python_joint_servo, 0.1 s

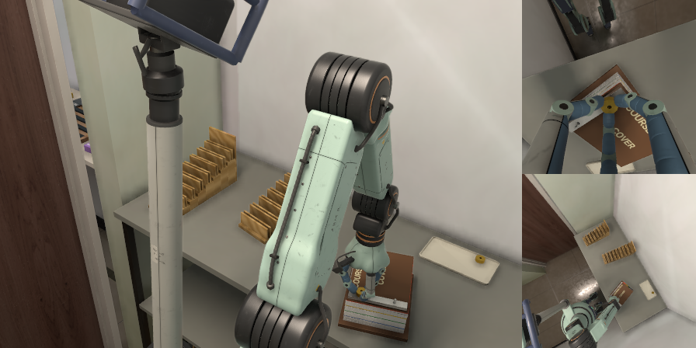R joints -4 13 135 -1 26 -37, 328 21 104, 0 0 -100, 75 66 0, 17, tips 0 -16 145, 16 8 145, -14 8 145. Torso joints 300. Base. Camera -500 -321 949, 68 51 -53, 61 -79 0
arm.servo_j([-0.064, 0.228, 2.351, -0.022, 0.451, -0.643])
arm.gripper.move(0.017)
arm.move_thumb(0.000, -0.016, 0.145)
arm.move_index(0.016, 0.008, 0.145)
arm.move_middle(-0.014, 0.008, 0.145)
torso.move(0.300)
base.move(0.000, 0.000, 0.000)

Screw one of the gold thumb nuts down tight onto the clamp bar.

arm.servo_j([-0.066, 0.226, 2.351, -0.018, 0.453, -0.130])
arm.gripper.move(0.002)
arm.move_thumb(0.000, 0.005, 0.133)
arm.move_index(-0.013, -0.007, 0.124)
arm.move_middle(0.013, -0.007, 0.125)
